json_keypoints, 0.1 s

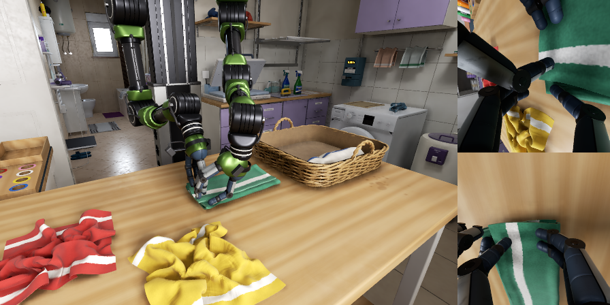R 514 -157 917, 0 0 -100, -100 1 0, 39, tips 0 -45 145, 12 11 147, -12 12 147. L 598 -175 924, -22 -68 -70, 13 69 -71, 33, tips 0 35 145, 12 -15 147, -12 -14 147. Base. Camera 1112 -398 1263, -80 47 -36, 51 86 0
{"right": {"points": [513.7, -157.1, 1036.6, 543.7, -157.3, 916.7, 484.4, -156.9, 916.6], "thumb": [0.0, -45.0, 145.4], "index": [11.5, 11.2, 147.0], "middle": [-11.5, 11.5, 146.8]}, "left": {"points": [625.0, -93.4, 1008.2, 601.5, -156.3, 905.4, 594.6, -192.8, 942.7], "thumb": [0.0, 35.1, 145.3], "index": [11.5, -14.9, 146.6], "middle": [-11.5, -14.4, 146.7]}, "base": [0.0, 0.0, 0.000]}

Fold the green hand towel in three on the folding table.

{"right": {"points": [512.5, -157.2, 1031.9, 542.6, -157.4, 911.9, 483.1, -157.0, 911.8], "thumb": [0.0, -45.3, 145.3], "index": [11.5, 11.1, 147.0], "middle": [-11.5, 11.4, 146.8]}, "left": {"points": [624.5, -93.5, 1007.0, 601.1, -156.1, 903.7, 593.5, -193.6, 942.5], "thumb": [0.0, 36.5, 145.4], "index": [11.5, -15.3, 147.0], "middle": [-11.5, -14.7, 146.8]}, "base": [0.0, -0.1, 0.000]}
